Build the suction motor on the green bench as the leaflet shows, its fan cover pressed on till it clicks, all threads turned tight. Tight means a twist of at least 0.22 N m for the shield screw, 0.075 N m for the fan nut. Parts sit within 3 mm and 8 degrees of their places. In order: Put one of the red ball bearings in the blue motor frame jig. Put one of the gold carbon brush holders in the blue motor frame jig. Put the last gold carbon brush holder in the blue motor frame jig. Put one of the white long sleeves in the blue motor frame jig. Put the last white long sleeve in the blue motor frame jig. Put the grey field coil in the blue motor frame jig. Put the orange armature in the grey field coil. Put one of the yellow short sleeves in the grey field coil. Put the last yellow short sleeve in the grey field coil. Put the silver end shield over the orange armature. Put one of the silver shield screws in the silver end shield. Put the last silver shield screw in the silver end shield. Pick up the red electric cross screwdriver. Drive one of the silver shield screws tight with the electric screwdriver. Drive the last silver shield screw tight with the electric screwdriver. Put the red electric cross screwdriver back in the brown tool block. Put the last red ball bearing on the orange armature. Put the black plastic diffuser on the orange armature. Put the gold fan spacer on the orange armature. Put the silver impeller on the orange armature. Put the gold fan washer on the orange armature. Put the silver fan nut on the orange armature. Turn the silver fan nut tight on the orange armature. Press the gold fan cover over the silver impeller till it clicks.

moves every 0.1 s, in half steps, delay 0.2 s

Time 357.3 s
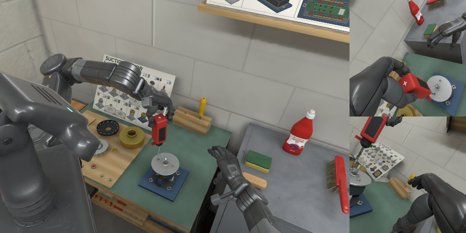C540 R546681399477576560484436575096t515488623i521606624m504606625r487607622l472604602e553624286 L495641413501600502413502451036t515482624i523431625m506432625r490457555l478458550e407613438

L498506496
hold
hold
hold
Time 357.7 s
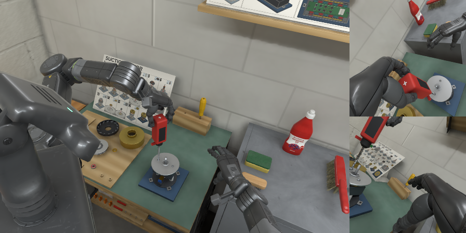C540 R546681399477576560484436575096t515488623i521606624m504606625r487607622l472604602e553624286 L495641413501600502413502451036t515482624i523431625m506432625r490457555l478458550e406613438

L499506498
hold
hold
L498506496
